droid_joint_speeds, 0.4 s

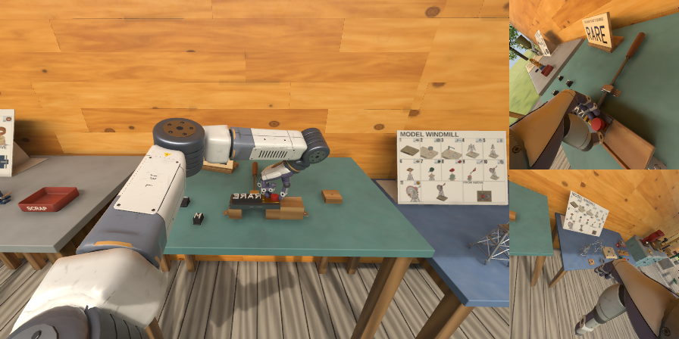R joints 118 45 -77 99 -95 98 -128, 538 -198 332, 0 0 -100, 100 0 0, 96, tips 15 -12 123, 21 106 124, 4 106 125, -13 107 122, -28 104 102. L joints 108 44 -114 79 78 -107 132, 591 405 80, 1 0 -100, 22 -98 0, 29, tips 15 -25 124, 24 -69 125, 7 -69 125, -10 -40 66, -22 -39 60. Torso joints 592. Head 42 28. Camera 118 62 482, 65 59 -47, 67 -74 0

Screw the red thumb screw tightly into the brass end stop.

[0.00, 0.00, 0.00, 0.01, 0.00, 0.00, 0.01, 0.00, 0.000, 0.000, 0.000, 0.000, 0.000, 0.000, 0.000, 0.000, 0.000, 0.000, 0.000, 0.000, 0.000, 0.000, 0.000, -0.08, -0.39, -0.25, -0.93, 0.83, -0.28, 0.96, 0.70, 0.000, 0.000, 0.000, 0.000, 0.000, 0.000, 0.000, 0.000, 0.000, 0.000, 0.000, 0.000, 0.000, 0.000, 0.000, 0.002, 0.00, 0.00]
